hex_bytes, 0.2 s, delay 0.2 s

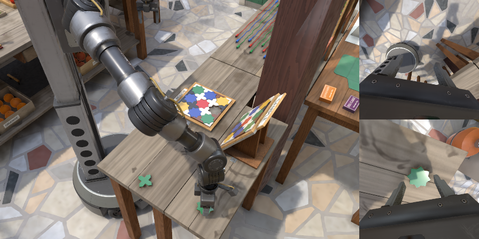R 94 1035 510, -1 100 0, -7 0 -100, 72. L -168 895 1511, 0 100 -1, 99 0 -11, 80. Base. Camera 1879, 0 75 66, 100 0 0

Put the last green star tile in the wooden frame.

7F380285E800800800578800800800800800800468800800800
